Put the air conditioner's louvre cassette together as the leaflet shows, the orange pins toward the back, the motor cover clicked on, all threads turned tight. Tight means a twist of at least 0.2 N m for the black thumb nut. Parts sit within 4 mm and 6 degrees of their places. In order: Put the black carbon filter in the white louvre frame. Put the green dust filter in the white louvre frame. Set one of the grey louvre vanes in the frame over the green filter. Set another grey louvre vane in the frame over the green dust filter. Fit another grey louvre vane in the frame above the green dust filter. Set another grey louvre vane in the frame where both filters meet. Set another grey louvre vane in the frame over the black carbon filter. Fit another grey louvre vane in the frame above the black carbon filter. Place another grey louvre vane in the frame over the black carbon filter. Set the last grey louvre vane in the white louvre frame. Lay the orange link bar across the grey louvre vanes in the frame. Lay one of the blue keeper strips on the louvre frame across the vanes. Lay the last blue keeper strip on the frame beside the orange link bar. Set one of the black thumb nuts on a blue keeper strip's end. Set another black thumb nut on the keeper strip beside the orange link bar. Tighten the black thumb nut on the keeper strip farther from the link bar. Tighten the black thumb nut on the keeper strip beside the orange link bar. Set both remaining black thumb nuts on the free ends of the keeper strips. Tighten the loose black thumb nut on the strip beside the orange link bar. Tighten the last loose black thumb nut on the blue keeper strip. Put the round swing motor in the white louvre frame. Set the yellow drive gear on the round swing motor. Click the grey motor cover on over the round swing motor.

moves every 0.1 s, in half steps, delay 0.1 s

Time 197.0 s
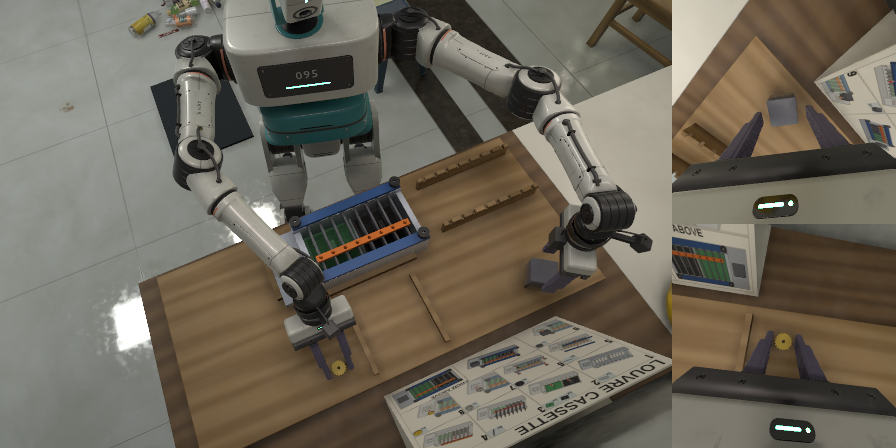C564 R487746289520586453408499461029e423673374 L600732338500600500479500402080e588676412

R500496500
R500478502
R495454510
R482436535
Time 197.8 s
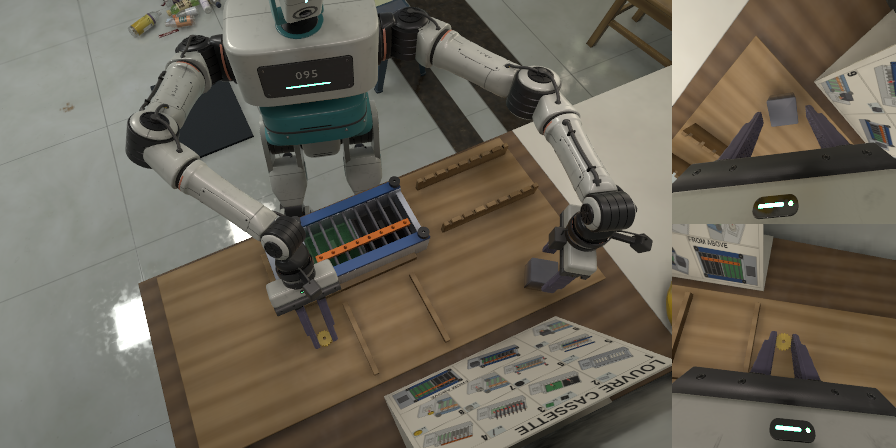C564 R479728304520585452408499461027e408656377 L600732338500600500479500402080e588676412

R440468614e415440544
R440476614e418452548
R438484614e422462549
R440496612e429474547
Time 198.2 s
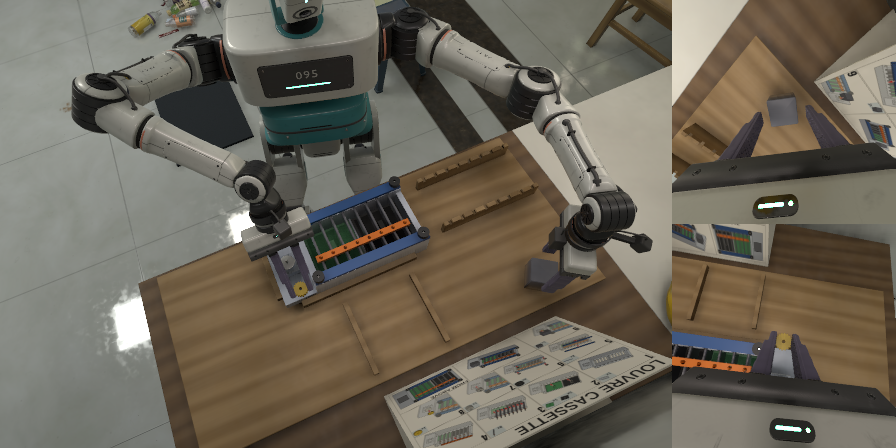C564 R467722329520585452408500460027e389642387 L600732338500600500479500402080e588676412

R447510601e439486540
R468530562e469502516
R486544523e492510495
R498534506
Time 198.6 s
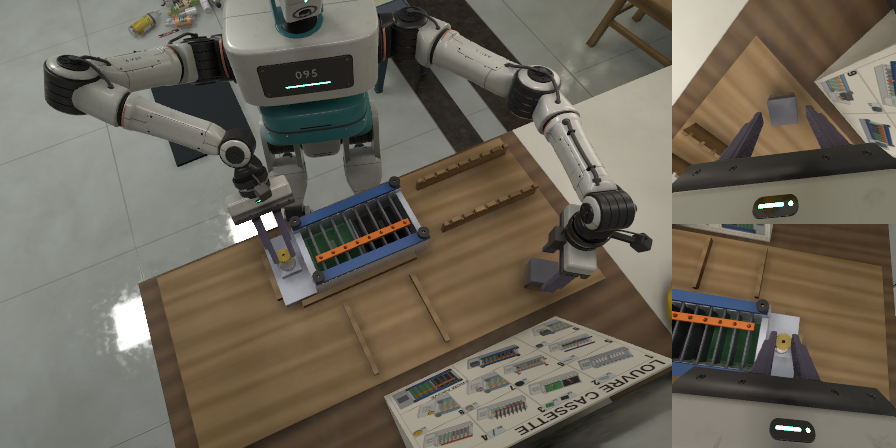C564 R458725346520586452408500461027e376639395 L600732338500600500479500402080e588676412

hold
hold
hold
R500508498 L498504504502502500500
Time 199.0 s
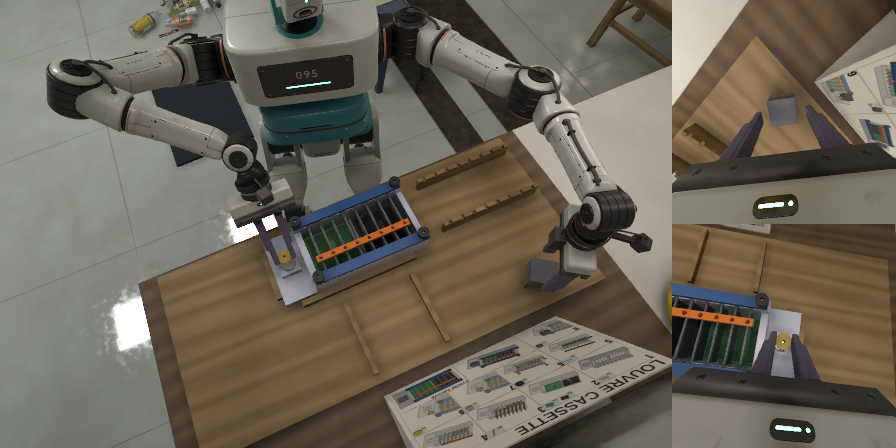C564 R458728347520586453408500461027e377640394 L600732338500600500479500402080e588676412

R502516498 L498508506
R502522498 L498516504
R500524500 L498526502
R498522500 L500530502
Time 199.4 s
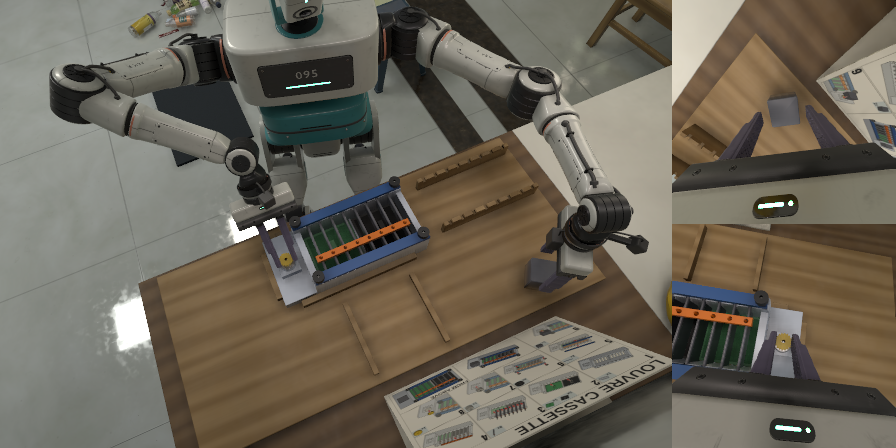C564 R458731346520586453408500461027e378641392 L599735339500600501478500402080e589677413

R500516500 L502528500
L500522500
L498516500
L500510500
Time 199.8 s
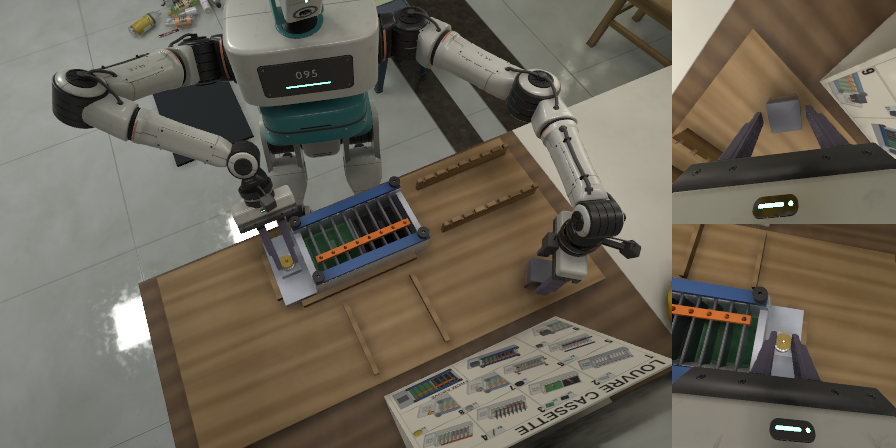C564 R458734346520586452408499461027e378643391 L600740339500600501478500402080e590679413

hold
hold
L500500498500500500468
hold
hold
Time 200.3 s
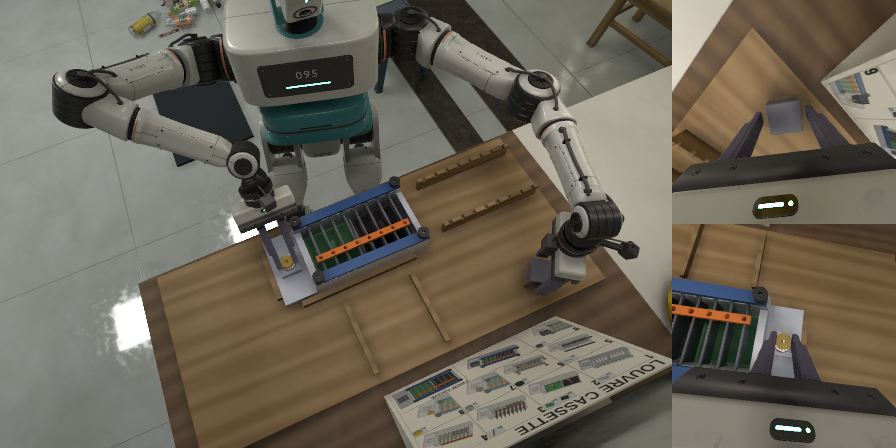C564 R458734346520586452408499461027e378643391 L600741339500600501478500402080e590680413

hold
hold
hold
hold
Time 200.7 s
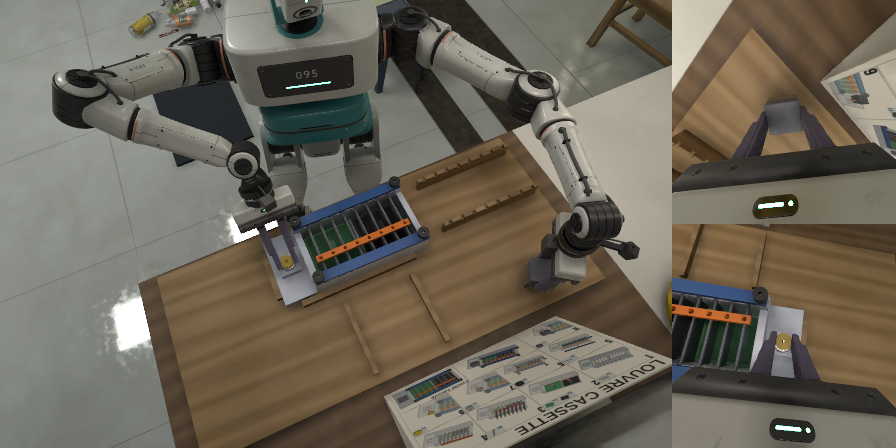C564 R458734346520586452408499461027e378643391 L600741339500600500478500402056e590680413

hold
R500504500502500500512
hold
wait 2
R500490500 L500488500
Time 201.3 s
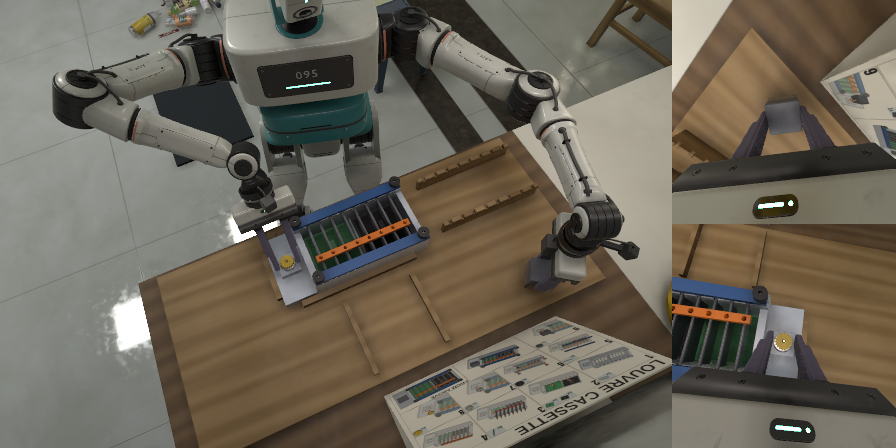C564 R458734346520586453408500461039e378643391 L600741339500600501478501402056e590680413

R498470502 L500468500
R480452505502500500500e476478528 L480450501500498500500
R449442512508500505500 L448438504500494500500
R420446524516500507500 L417440506500492500500
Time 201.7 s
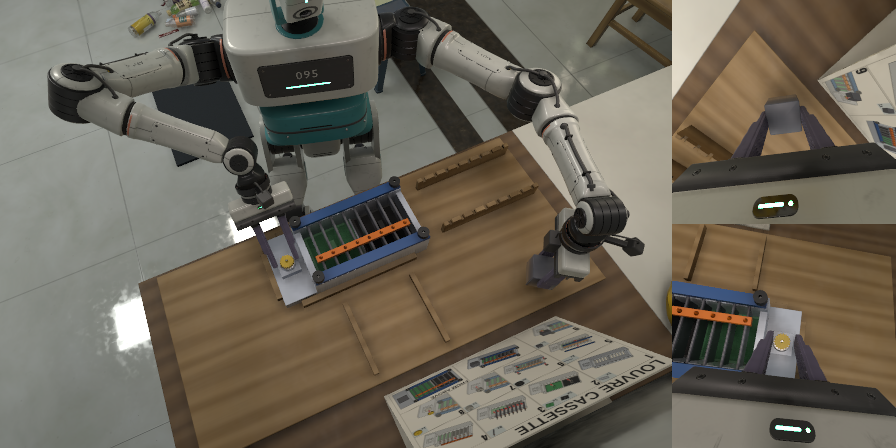C564 R456728347520586454408500461039e376640394 L598735339500600500479500402056e589677413

R402456531520500507500 L395452505500488500500e496478498
R389468534521500510500 L383464506502486500500
R383476536525500512500e422546553 L377470507502486500500
R381482536527500512500 L377474505500486502500
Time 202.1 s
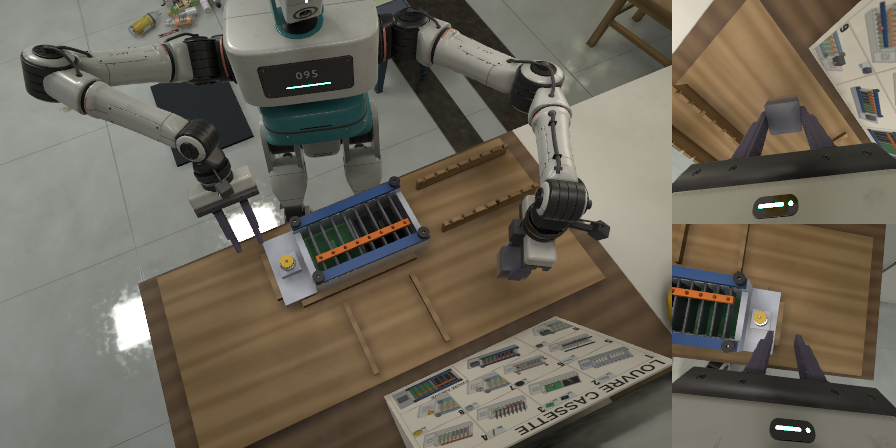C564 R436718353515592465408500461039e359643407 L577724341501600500487500401056e589673413

R379488536527500512500 L377478505502484502500
R379490536525500512500 L377482505502482502500
R377492535525500514500 L377484505500482502500e459486463
R381496536523502514500e465548536 L377484507500482502500e454484465
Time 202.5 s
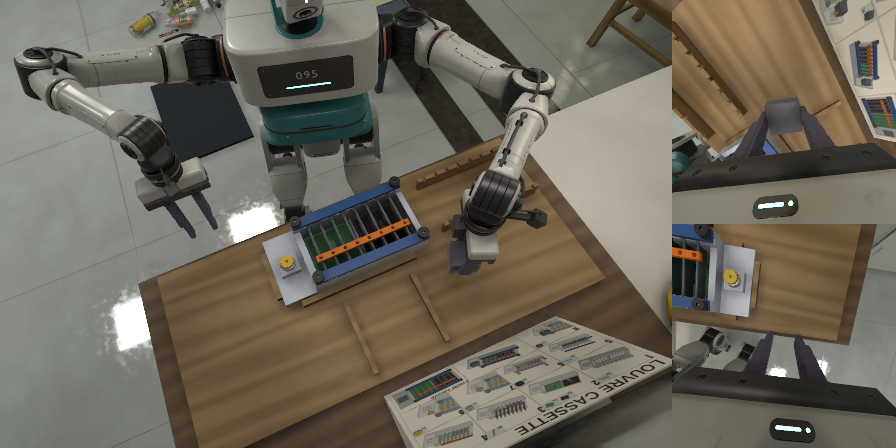C564 R411715361508598483408501460039e346653418 L550719342501600501499501400056e582671407

R387502534519502511500e470550534 L379486508500482500500e446476464
R404510527515500509500 L377488505500482500500e438468464
R431514517510500507500 L375488505500482502500e434474465
R461514511506502504500 L377490505500482502500e424484463
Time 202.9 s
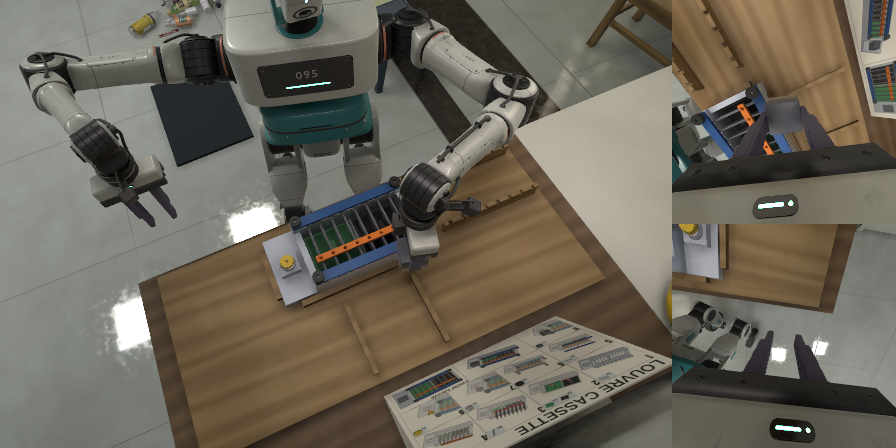C564 R387715368502600497408501460039e339664426 L523716344501600501512500401056e571666399

R484508505 L379492506500482502500e422490466
R496502500 L377492505500482502500e414488470
L377494505500484502500e409488476
L377496505500486500500e401490481
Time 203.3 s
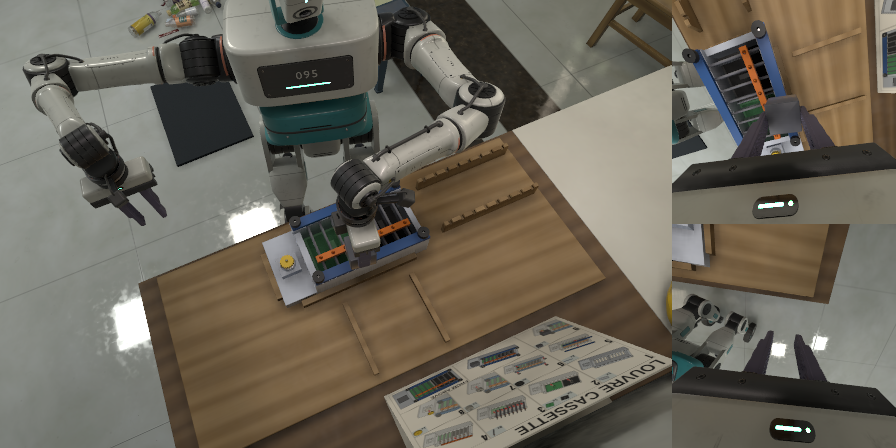C564 R382717370501600500408500461039e338666428 L496714346500600501526501403056e553663391

L377498505500486500500e395492487
L379502506498488502500e394496493
L385508506498490502500e398500501
L416520504
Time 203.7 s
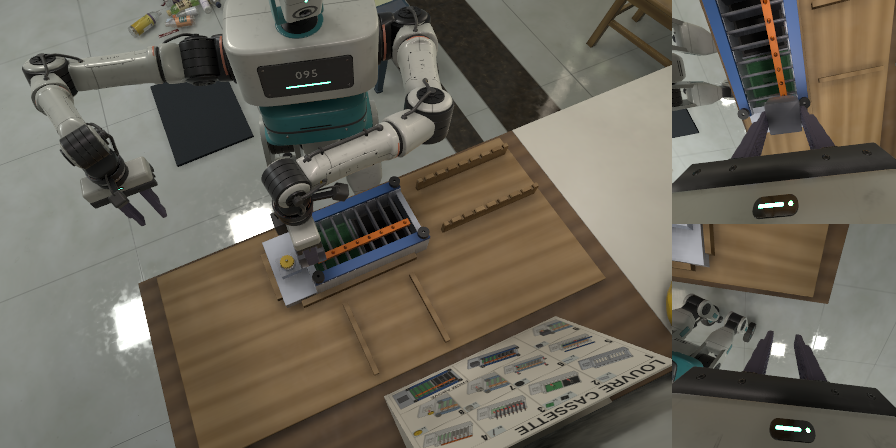C564 R382717370500600500408500461039e338666428 L469714347500600502536501407056e529661389

L460536501498496500500
L492536499
L500518500500500502500
L500504500
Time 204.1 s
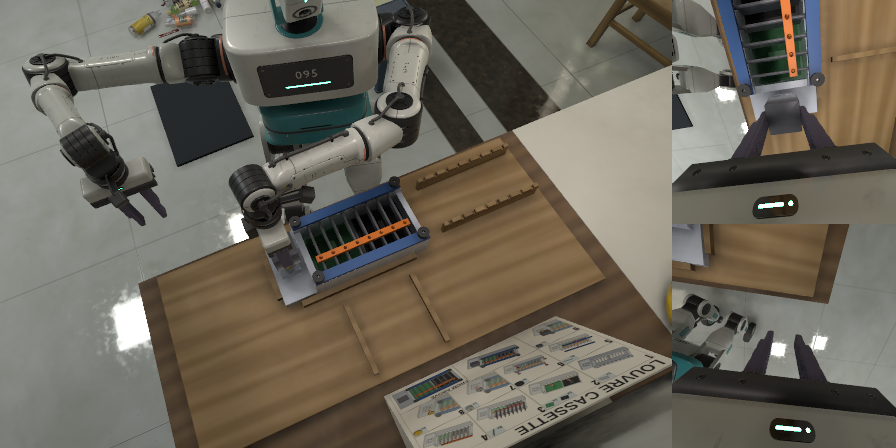C564 R382717370500600500408500461039e338666428 L457720348500600501539501408056e519664389

L500500500
hold
L500504500
L496514500
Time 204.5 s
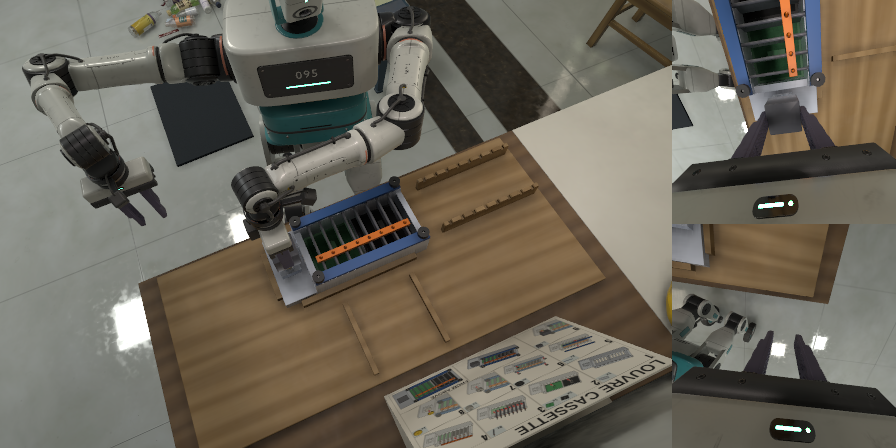C564 R382717370500600500408500461039e338666428 L457720348500600501539501408056e520664389

L496524500
L498530500
L500532500
L500532500
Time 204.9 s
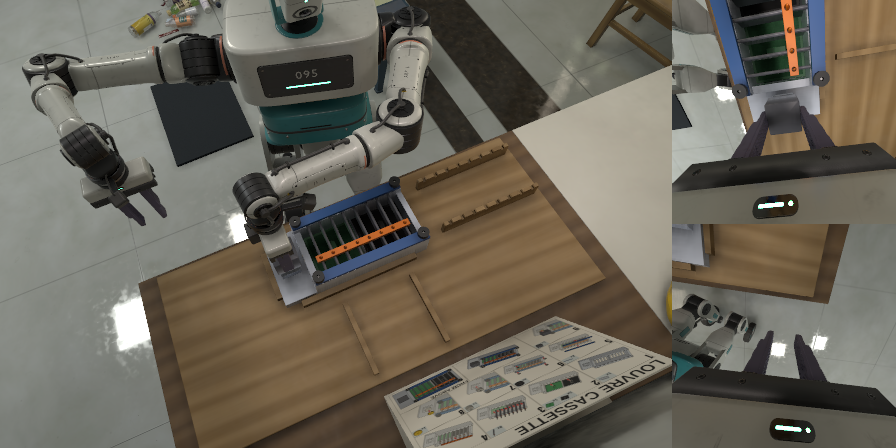C564 R382717370500600500408500461039e338666428 L457726348500600501539501408056e520667388

L500534500
L500532500
L500528500
L502522500
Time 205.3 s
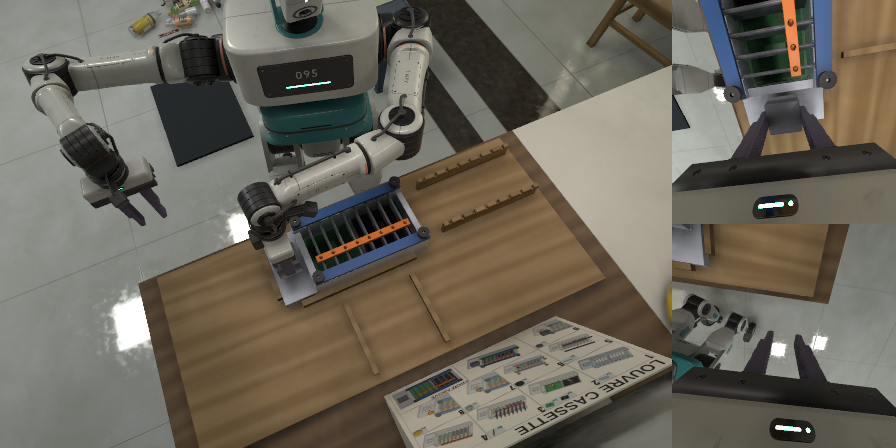C564 R382717370500600500408500461039e338666428 L457733348500600501539501408056e521671387

L502514500
L500506500
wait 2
L500506500
L500510500e498496500
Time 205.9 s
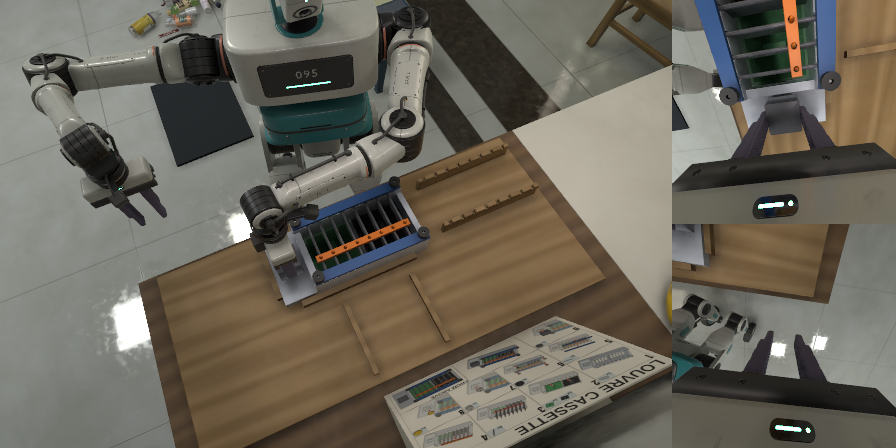C564 R382717370500600500408500461039e338666428 L457735348499600501539501408056e521673387

L500514500
L500518500
L500522500
L500526500
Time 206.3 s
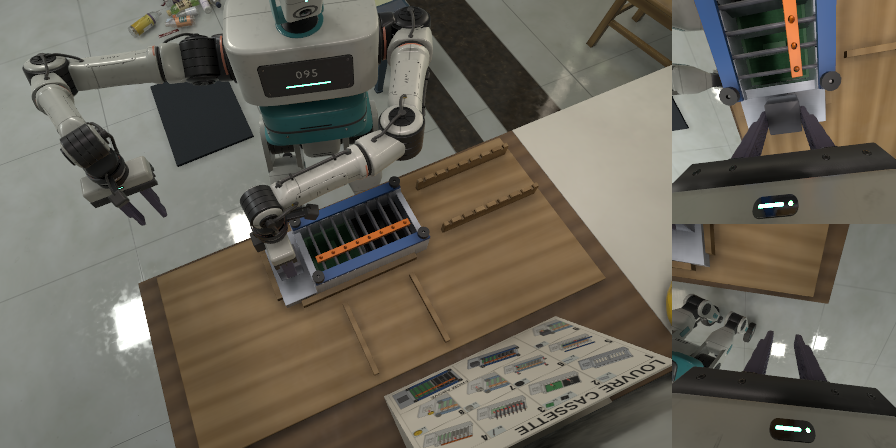C564 R382717370500600500408500461039e338666428 L457735348499600500539501408056e521672387

hold
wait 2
L502516500
L502508500
L502500500
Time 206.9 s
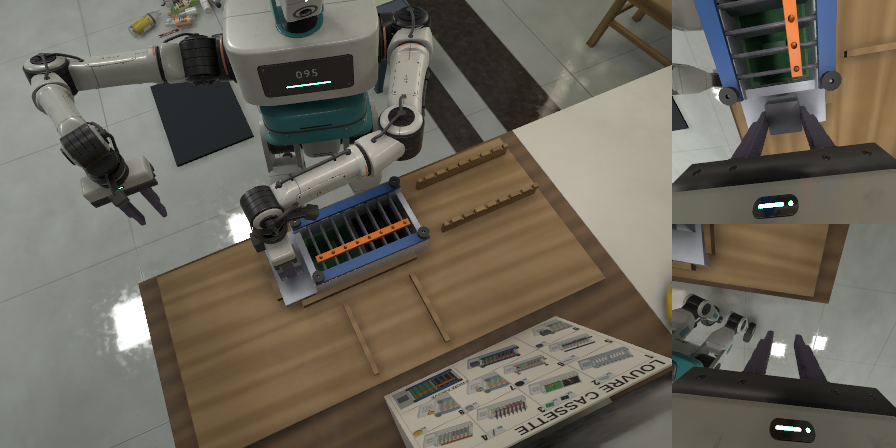C564 R382717370500600500408500461039e338666428 L457736348499600501539501408056e521672387

L500496500
L500494500
hold
hold
L502498500
L502500500500500500514
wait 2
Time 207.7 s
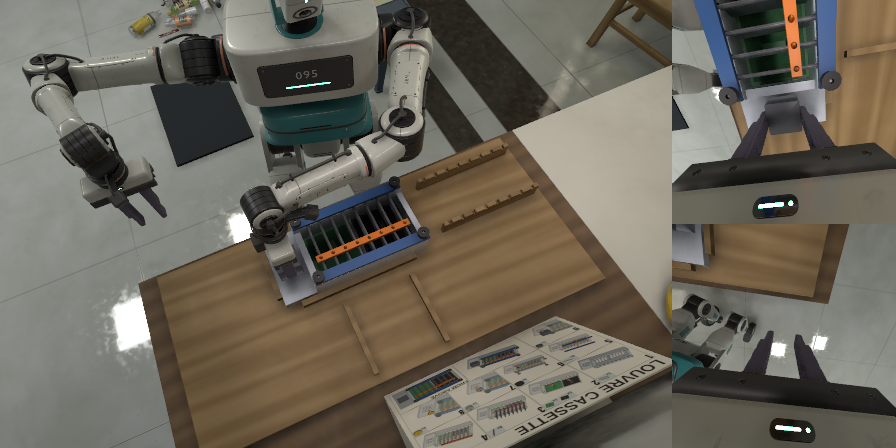C564 R382717370500600500408500461039e338666428 L457736348499600501539501408056e521672387

hold
hold
hold
L498496502
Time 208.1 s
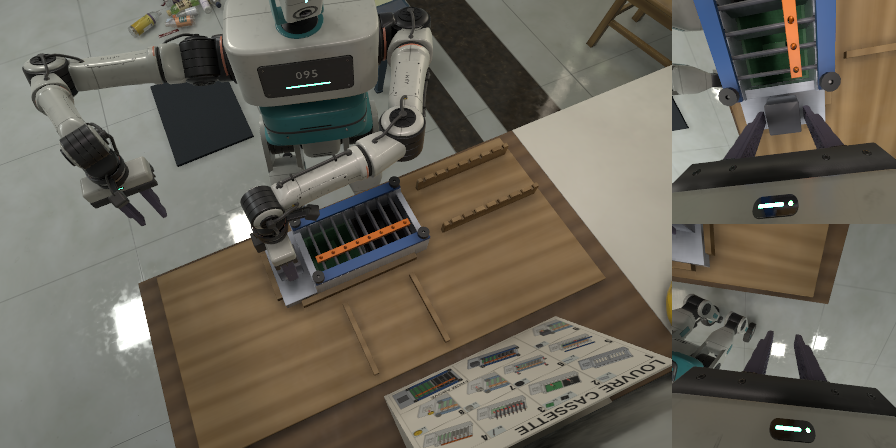C564 R382717370500600500408500461039e338666428 L457735348499600501539501408070e521672387

L498470502
L504442502
L527430512
L556434524
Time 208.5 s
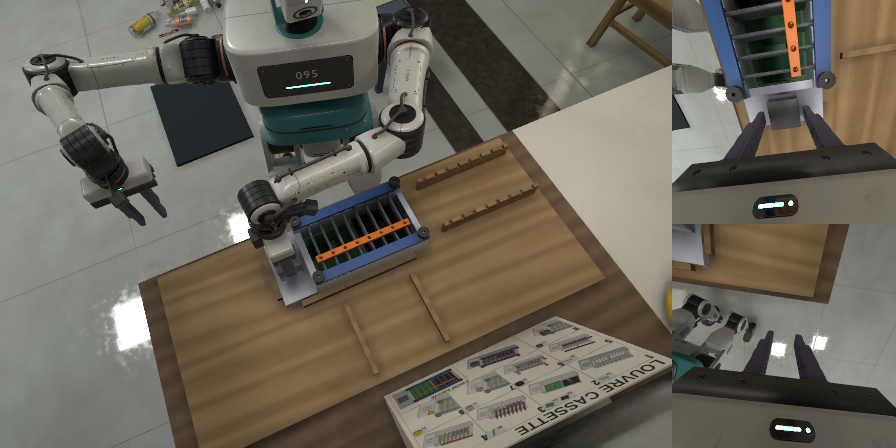C564 R382717370500600500408500461039e338666428 L457729348499600500539501408070e521669388

L580444536e588468504
L595456543e603472511
L605466548e613482520
L607472548
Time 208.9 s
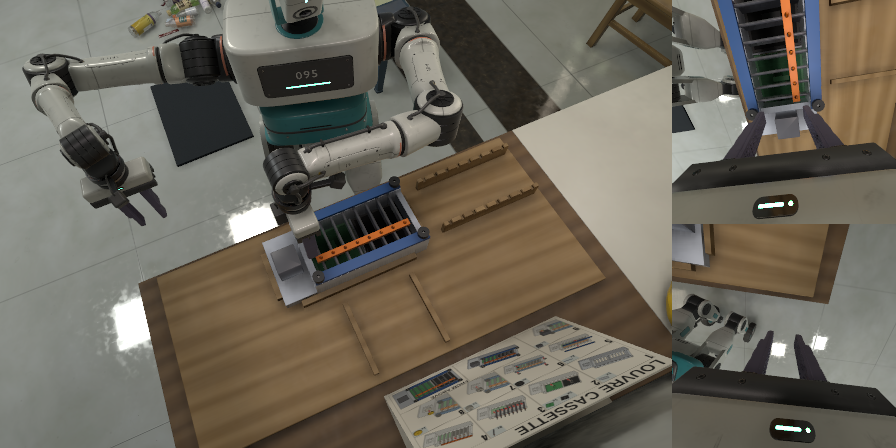C564 R382717370500600500408500461039e338666428 L473716355499600500539500408070e540662389

L607476548
L607480548e601486545
L609484548e598478557
L609486550e594488563
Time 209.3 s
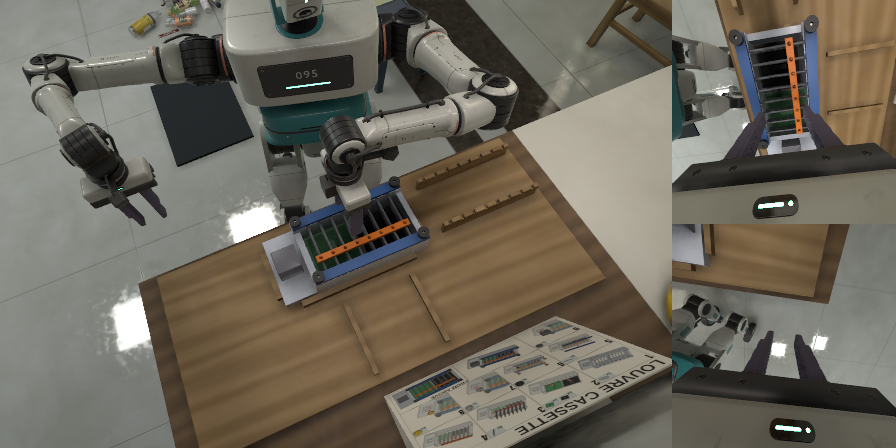C564 R382717370501600500408500461039e338666428 L496711365499600499539500408070e564660396

L609488550
L609490550
L609494550
L609496548502500498500
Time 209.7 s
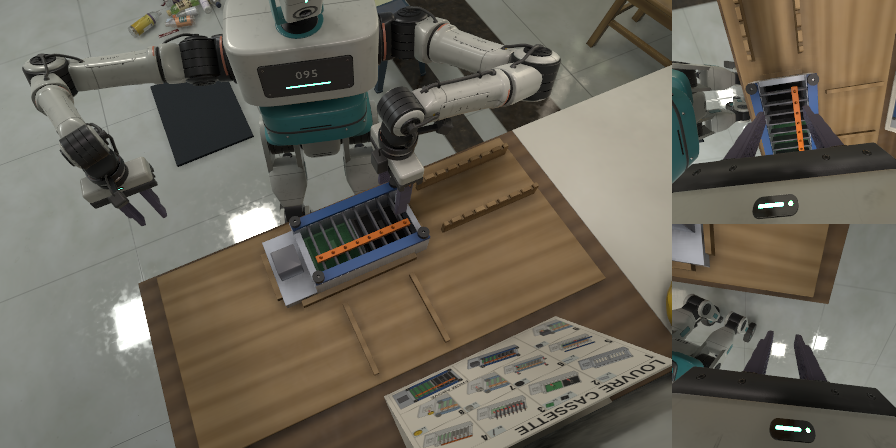C564 R382717370501600500408500461039e338666428 L520708375499600499539500408070e584660411

L603500545
L593504543e552518582
L572510533
L547512521
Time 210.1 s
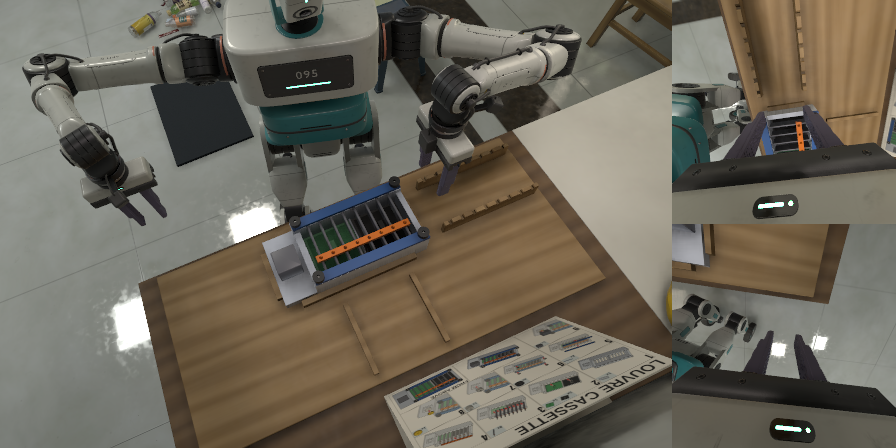C564 R382717370500600500408500461039e338666428 L543707385499600500539500408070e599665429

L523510510
hold
hold
hold
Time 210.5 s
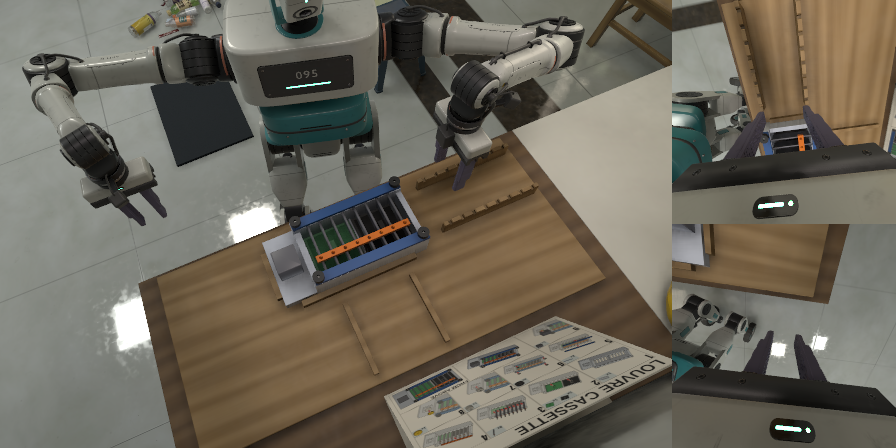C564 R382717370500600500408500461039e338666428 L549709388500600500539500408070e602667435

hold
hold
hold
hold
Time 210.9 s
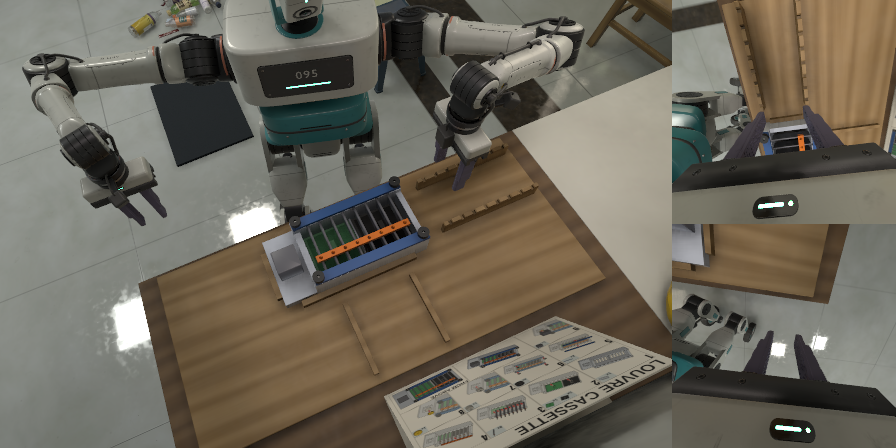C564 R382717370500600500408500461039e338666428 L549709388500600500539500408070e602667435

hold
hold
hold
hold
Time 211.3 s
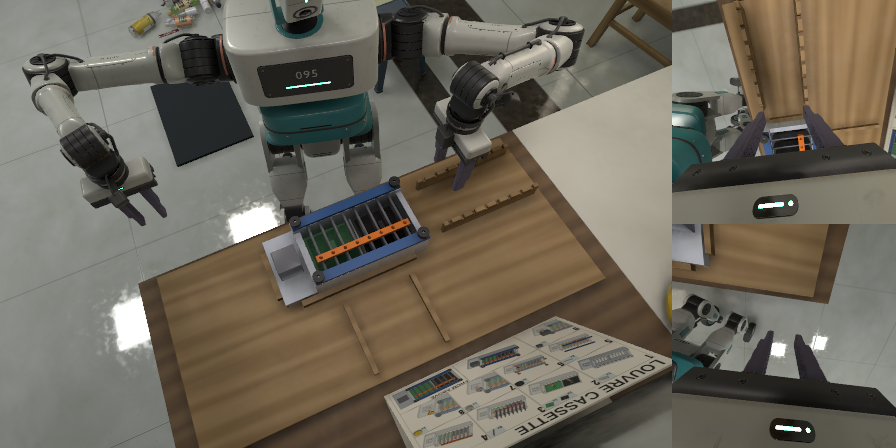C564 R382717370500600500408500461039e338666428 L549709388500600500539500408070e602667435

done
